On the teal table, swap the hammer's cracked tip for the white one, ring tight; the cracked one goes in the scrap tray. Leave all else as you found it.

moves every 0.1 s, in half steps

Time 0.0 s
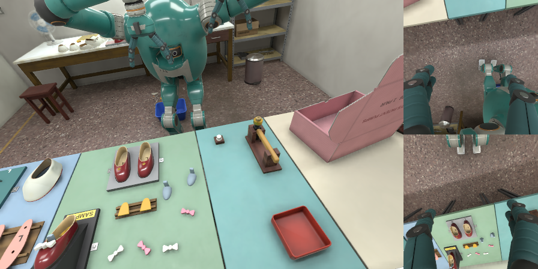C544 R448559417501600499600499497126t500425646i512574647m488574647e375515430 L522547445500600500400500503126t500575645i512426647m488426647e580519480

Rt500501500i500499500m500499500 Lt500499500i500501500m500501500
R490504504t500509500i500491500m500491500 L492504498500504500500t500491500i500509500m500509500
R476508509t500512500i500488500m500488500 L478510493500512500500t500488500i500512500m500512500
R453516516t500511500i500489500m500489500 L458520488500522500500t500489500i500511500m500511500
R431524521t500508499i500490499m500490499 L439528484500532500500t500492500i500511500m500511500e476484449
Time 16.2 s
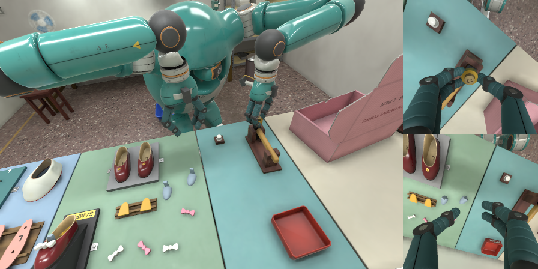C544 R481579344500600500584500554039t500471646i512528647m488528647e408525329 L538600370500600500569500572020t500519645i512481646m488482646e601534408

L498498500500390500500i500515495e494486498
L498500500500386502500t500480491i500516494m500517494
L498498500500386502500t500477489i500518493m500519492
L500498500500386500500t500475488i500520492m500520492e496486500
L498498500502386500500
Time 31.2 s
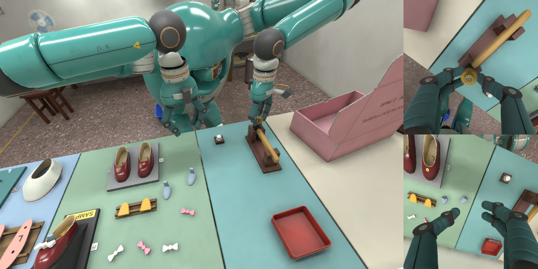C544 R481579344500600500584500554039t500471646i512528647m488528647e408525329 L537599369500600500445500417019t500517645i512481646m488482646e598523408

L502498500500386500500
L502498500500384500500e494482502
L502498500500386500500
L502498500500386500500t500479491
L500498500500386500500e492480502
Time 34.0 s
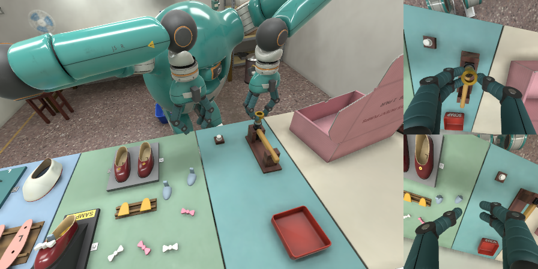C544 R488580346500600500584500554030t500476646i512523647m488523647e417526325 L539593370500600500596500528019t500518645i512481646m488482646e594509413

R597514530t500511496i500491497m500491497 L558464510
R603516532t500501500i500499500m500499500e621502481 L589482516500500500500
R605514532t500498501 L605490518500496500500
R605514532 L609492516500496500500
R603514532 L607492516500496500500e539512572
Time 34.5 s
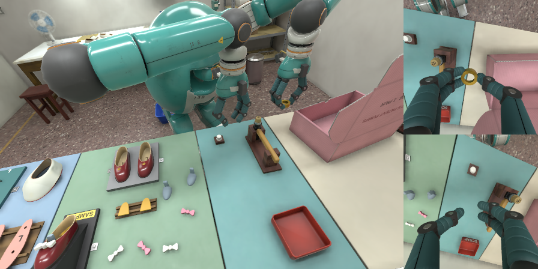C544 R516584354499600500584500554025t500479645i512521646m488521646e449527320 L562587373500600500596500527019t500518645i512481646m488482646e607511430

R603514530 L603492516502496500500e531510567
R595514528 L595490516502496498500
R583512525 L584492513500496498500
R559508518e555500520 L562496510
R538506512 L538498506
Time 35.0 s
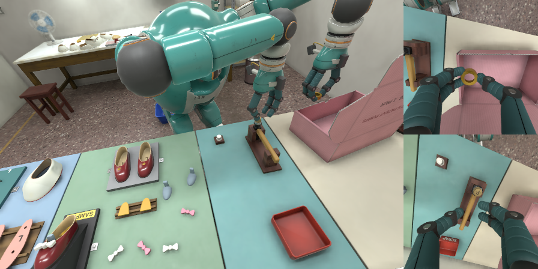C544 R539587361499600500584500554026t500478645i512521647m488521647e473530326 L585585377499600500595501530019t500518645i512481646m488482646e613514444

R518502505 L518498501
Lt500482493m500514495
hold
hold
hold
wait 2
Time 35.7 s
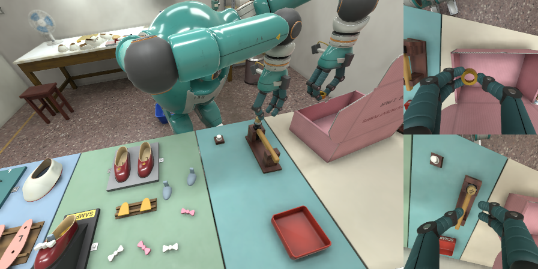C544 R541587362500600500584500554026t500478645i512521647m488521647e475529327 L587585377500600500595500530019t500518645i512481646m488482646e614514445

R494506510 Lt500482493i500515495
R487514518
R483522525 Lt500483493m500513495
R483526525
R489528520498500500500
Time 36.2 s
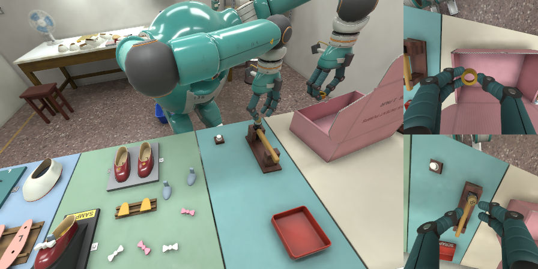C544 R538592367500600500584500554026t500478645i512521647m488521647e475531326 L587585377500600500595500530020t500518645i512481646m488482646e613514445

R496528510
R498524504
R500520500
R500512500
hold
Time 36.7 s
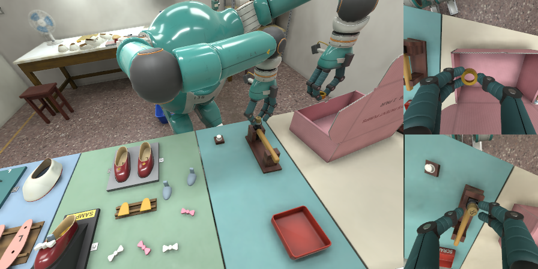C544 R538597368500600499584500554026t500478645i512521647m488521647e476534326 L587585377500600500595500530020t500518645i512481646m488482646e613514445

hold
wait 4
R500500500502498500500t500505500i500495500m500495500
R500500498502496500500
Rt500505500i500495500m500495500
R500498500t500505500i500495500m500495500
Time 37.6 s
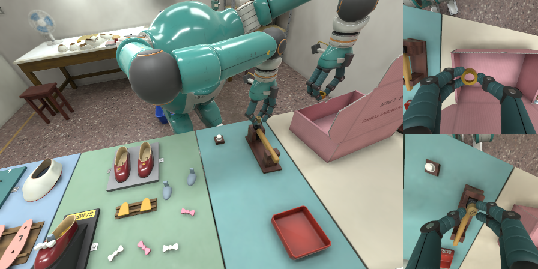C544 R538597368500600500583500555016t500483645i512517647m488516647e475535326 L587585377500600500595500530020t500518645i512481646m488482646e613514445

Rt500505500i500499500m500495500
Rt500503499i500497499m500498499
Rt500504498i500496498m500498498
Rt500506498i500492498m500495499
R500492500t500507498i500492498m500495499
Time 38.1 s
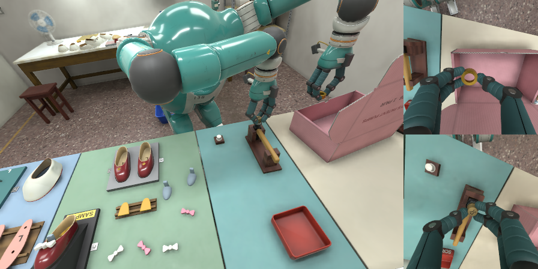C544 R538597368500600500583500555009t500488645i512515647m488511645e476534326 L587585377500600500595500530020t500518645i512481646m488482646e613514445

R500482500i500491498
R500468500t500507497i500490497m500496499
R500460500t500509496m500495498
R500464500t500510496i500489496m500495498
R500474500i500488496m500494498e502480506
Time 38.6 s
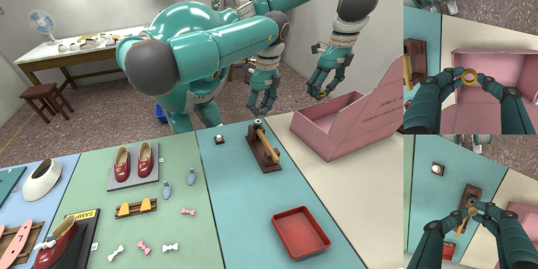C544 R537589368500600500583500555007t500488645i512515647m488510645e475531326 L587585377500600500595500530020t500518645i512481646m488482646e613514445

Rt500509496i500489496m500496498
R500496500t500508497i500490496m500496499
Rt500507498i500491497m500497499
Rt500506498
Rm500498499
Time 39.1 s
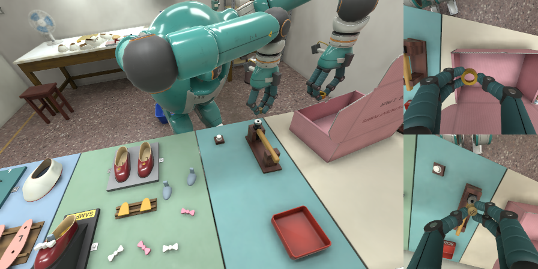C544 R537588368500600500583500555007t500488645i512515647m488509645e475529327 L587585377500600500595500530020t500518645i512481646m488482646e613514445

Rt500505497i500492497m500499499
Rt500504498i500493497
Ri500493498m500499500
R500500498t500506498i500492497m500498499
R503502484t500508497i500491497m500496499
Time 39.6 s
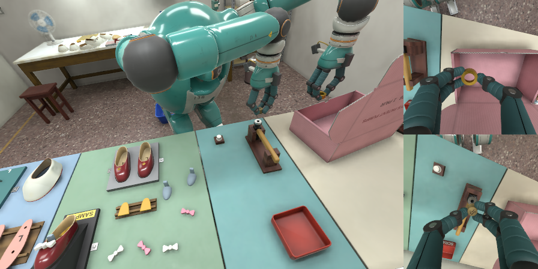C544 R538588367500600500583500555008t500488645i512515647m488510645e475529327 L587585377500600500595500530020t500518645i512481646m488482646e613514445

R503504464
R504506440498500500500m500497499
R507506420498498498500t500507498
R510508404496500498500
R510508396496500498500t500506498m500498499e470504489
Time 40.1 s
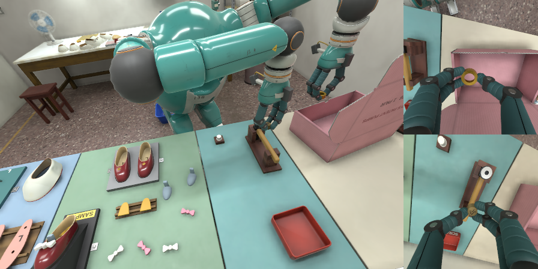C544 R540589347501600498583500555007t500488645i512515647m488509645e469532324 L587585377500600500595500530020t500518645i512481646m488482646e613514445

R508510394496500498500t500505498i500492497m500499499
R510508394496500496500t500504498i500493497
R510510394i500493498m500499500
R510510394496500498500
R510516398496500498500t500506498m500498500
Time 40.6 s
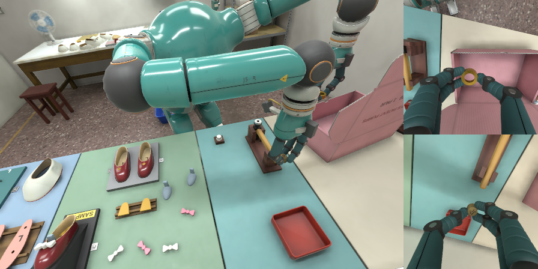C544 R542592319503600496583499555008t500488645i512515647m488510646e465535322 L587585377500600500595500530020t500518645i512481646m488482646e613514445

R510524400496500496500t500507498i500491497m500497499
R510540404496500496500t500507497i500490496m500496498e516524501
R508548408496500498500t500507497e518524505
R507548418496500498500t500506498i500492497m500497499e526530505
R507542430496500498500i500492497m500498499e522526509
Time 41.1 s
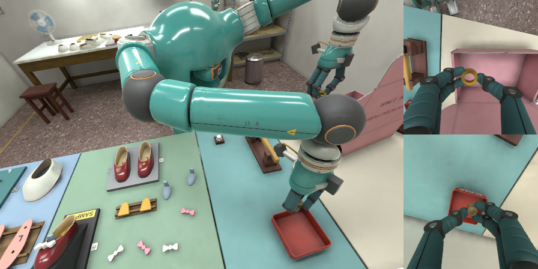C544 R545603294506600494583499555007t500488645i512515647m488509645e470542323 L587585377500600500595500530020t500518645i512481646m488482646e613514445

R504534450496500498500 L500500502
R503518468t500506498
R503510486t500504499i500493498m500499500
R502502496t500503499i500494498m500500501
hold
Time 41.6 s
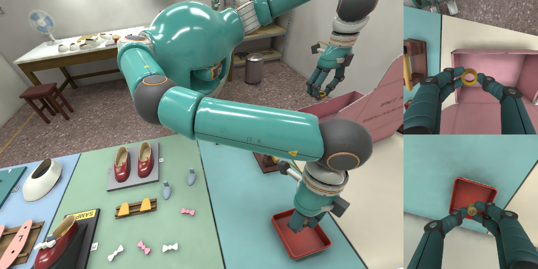C544 R546607288507600493583499555008t500487646i512515647m488510646e474545324 L587585377500600500595500530020t500518645i512481646m488482646e614514445

Rt500503499i500495498
Rm500500499
Rt500502499
R500500500i500496499m500501500
R502508496498500498500
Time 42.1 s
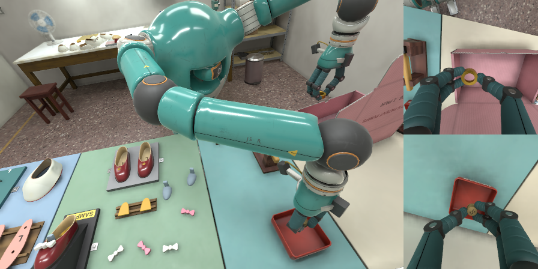C544 R546607288507599492583499555009t500487646i512515647m488510646e474545324 L587585377500600500595500530020t500518645i512481646m488482646e614514445

R504518494496500496500t500504498i500495498m500499500
R506532494496500496500i500494498
R506540494496500496500
R504540496t500504499i500493498
R500532498m500498499
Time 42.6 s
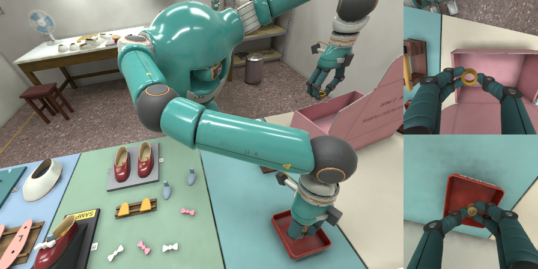C544 R547616286510599489583498555008t500487645i512515647m488510646e473550324 L587585377500600500595500530020t500518645i512481646m488482646e614514445

R500524500t500505498
R500516500t500504498i500495498
R500508500500498500500t500501499i500498499m500499500
R500502500500496500500t500499500i500501500m500501500
Rt500498500i500502500m500503500
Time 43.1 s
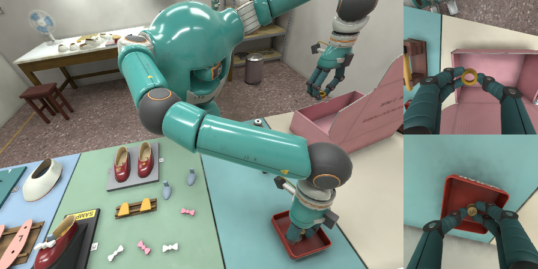C544 R547618286510599490582498557010t500486645i512516647m488510646e474552324 L587585377500600500595500530020t500518645i512481646m488482646e614514445

Rt500497500i500504500m500505500
Rt500495500i500505500m500506500
Rt500495500m500507501
Ri500503499m500507501
Ri500501499m500506501
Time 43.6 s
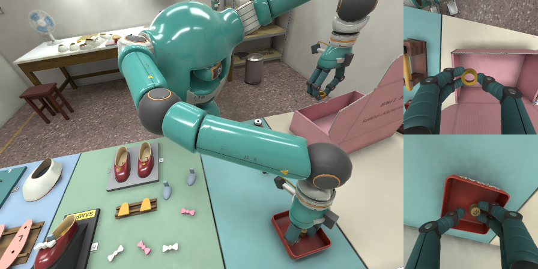C544 R547619286510599490582498557022t500480645i512521647m488518646e474552324 L587585377500600500595500530020t500518645i512481646m488482646e614514445

R500488500m500505501
R500470500
R498446504i500498500m500499500
R494430512t500498500i500501500m500501500e484456493
R485430535i500501500m500500499
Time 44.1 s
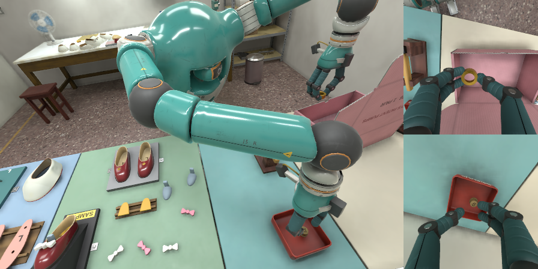C544 R546606288510599489582498557025t500479645i512521646m488521647e472546323 L587585377500600500595500530020t500518645i512481646m488482646e614514445

R472440561502500502500t500498500i500501500m500501500
R463452579504500504500
R459462584506502504500
R456466588506502504500e452470492
R458468588504502504500m500499500e458470494
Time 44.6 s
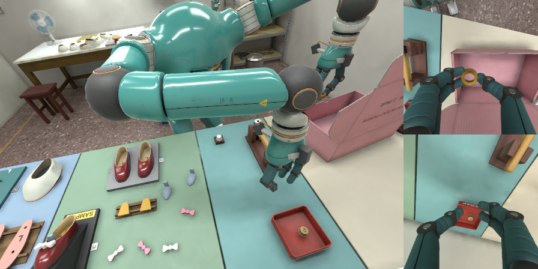C544 R535595310507599492583499556027t500478645i512521647m488522647e458537320 L587585377500600500595500530020t500518645i512481646m488482646e614515446

R458476590504502504500e464474499
R458486592506500504500
R456504592506500504500 Li500515494m500512496
R456520590506502504500
R458530588
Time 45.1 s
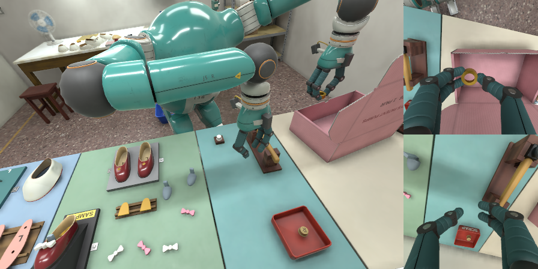C544 R525594332504600495583499555026t500478645i512521647m488521647e449534319 L587585377500600500595500530019t500518645i512481646m488482646e614514446

R459536586504502504500e490508498
R459540586506502504500e496508498
R461540584506500504500e502510498
R463536577
R467532567504500502500
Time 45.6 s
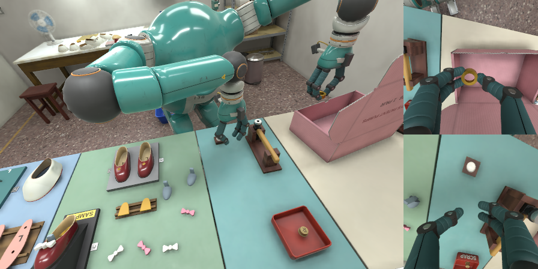C544 R513605357501600498584500554026t500478645i512521647m488521647e449537318 L587585377500600500595500530019t500518645i512481646m488482646e614514445

R476522551504502502500
R485514533
R493508518
hold
hold
hold
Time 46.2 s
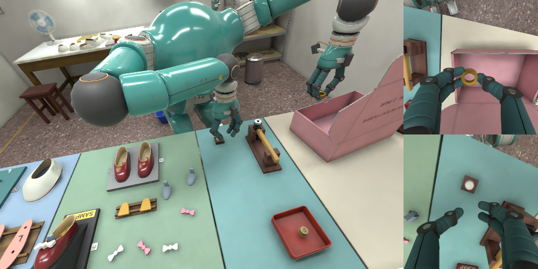C544 R510608363501600500584500554026t500478645i512521647m488521647e451539318 L587585377500600500595500530019t500518645i512481646m488482646e614514445

hold
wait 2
R492506510
R483512521
R475518533
R473522535502500502500
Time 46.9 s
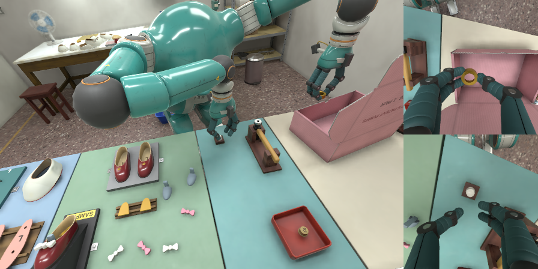C544 R507610367501600500584500554026t500478645i512521647m488521647e451541318 L587585377500600500595500530019t500518645i512481646m488482646e614514445

R479526527
R489528516
R496528506
R498524502
R498514500
